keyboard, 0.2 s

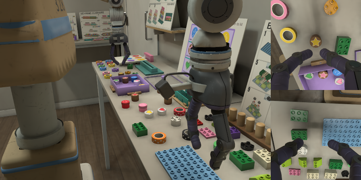R 109 245 368, 0 100 0, -26 0 96, 43, tips 0 -30 146, 0 29 146. L -90 278 1239, 0 100 0, 100 -1 8, 12, tips 0 15 146, 0 -13 147. Base. Camera 363, -2 33 94, 100 5 0

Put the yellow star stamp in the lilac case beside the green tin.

L> f20 w1 q3 z31 thumb 0 6 0 index 0 -6 0
